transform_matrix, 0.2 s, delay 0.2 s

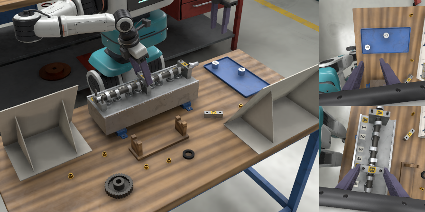R 334 -173 163, 3 28 -96, 99 -11 0, 71. L 320 240 226, 0 0 -100, 100 1 0, 50. Base. Camera 1321 -900 995, -61 49 -62, 63 78 0
right matrix: 0.104 0.994 0.029 0.334 0.955 -0.108 0.277 -0.173 0.278 -0.001 -0.961 0.163; gripper: 0.071
left matrix: -0.011 1.000 -0.001 0.320 1.000 0.011 0.000 0.240 0.000 -0.001 -1.000 0.226; gripper: 0.050
base: 0.000 0.000 0.000

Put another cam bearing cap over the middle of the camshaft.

right matrix: 0.104 0.994 0.029 0.334 0.955 -0.108 0.277 -0.173 0.278 -0.001 -0.961 0.155; gripper: 0.061
base: 0.000 0.000 0.001
